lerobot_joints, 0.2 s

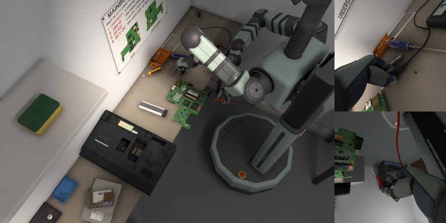R joints 69 12 85 118 30 -7 113, 193 200 825, -13 99 3, -72 -7 -69, 5, tips 13 29 104, 20 46 105, 6 46 105, -8 36 47. L joints 123 15 35 122 51 28 24, 474 170 763, 0 -1 -100, -96 -29 0, 5, tips 12 -29 105, 19 -46 105, 5 -47 105, -8 -36 47. Torso joints 612. Base. Camera -184 821 1971, 38 -30 -87, -67 -74 -4
{"right_j1.pos": 69.0, "right_j2.pos": 11.9, "right_j3.pos": 84.5, "right_j4.pos": 117.9, "right_j5.pos": 29.8, "right_j6.pos": -6.6, "right_j7.pos": 113.3, "right_grip.pos": 6, "right_thumb_x.pos": 12.9, "right_thumb_y.pos": 28.7, "right_thumb_z.pos": 104.3, "right_index_x.pos": 19.8, "right_index_y.pos": 46.1, "right_index_z.pos": 105.2, "right_middle_x.pos": 5.8, "right_middle_y.pos": 46.0, "right_middle_z.pos": 105.4, "right_ring_x.pos": -8.3, "right_ring_y.pos": 36.4, "right_ring_z.pos": 47.1, "left_j1.pos": 123.1, "left_j2.pos": 15.0, "left_j3.pos": 34.8, "left_j4.pos": 122.5, "left_j5.pos": 50.9, "left_j6.pos": 27.6, "left_j7.pos": 24.2, "left_grip.pos": 6, "left_thumb_x.pos": 11.8, "left_thumb_y.pos": -28.8, "left_thumb_z.pos": 105.0, "left_index_x.pos": 19.1, "left_index_y.pos": -46.4, "left_index_z.pos": 105.2, "left_middle_x.pos": 5.4, "left_middle_y.pos": -46.6, "left_middle_z.pos": 105.4, "left_ring_x.pos": -8.2, "left_ring_y.pos": -35.7, "left_ring_z.pos": 46.9, "t1.pos": 612.1, "forward.pos": 0.0, "left.pos": 0.0, "turn_left.pos": 0.0}

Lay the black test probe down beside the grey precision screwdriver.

{"right_j1.pos": 70.1, "right_j2.pos": 11.0, "right_j3.pos": 85.8, "right_j4.pos": 116.3, "right_j5.pos": 31.2, "right_j6.pos": -10.5, "right_j7.pos": 117.8, "right_grip.pos": 0, "right_thumb_x.pos": 15.1, "right_thumb_y.pos": 40.6, "right_thumb_z.pos": 100.3, "right_index_x.pos": 18.5, "right_index_y.pos": 40.0, "right_index_z.pos": 102.8, "right_middle_x.pos": 5.1, "right_middle_y.pos": 40.7, "right_middle_z.pos": 102.2, "right_ring_x.pos": -8.3, "right_ring_y.pos": 36.5, "right_ring_z.pos": 47.1, "left_j1.pos": 123.1, "left_j2.pos": 15.1, "left_j3.pos": 34.8, "left_j4.pos": 122.5, "left_j5.pos": 50.9, "left_j6.pos": 27.6, "left_j7.pos": 24.2, "left_grip.pos": 0, "left_thumb_x.pos": 13.5, "left_thumb_y.pos": -40.8, "left_thumb_z.pos": 101.5, "left_index_x.pos": 17.9, "left_index_y.pos": -39.5, "left_index_z.pos": 102.2, "left_middle_x.pos": 4.6, "left_middle_y.pos": -41.5, "left_middle_z.pos": 102.7, "left_ring_x.pos": -8.1, "left_ring_y.pos": -35.3, "left_ring_z.pos": 47.2, "t1.pos": 612.0, "forward.pos": 0.1, "left.pos": 0.0, "turn_left.pos": 0.0}
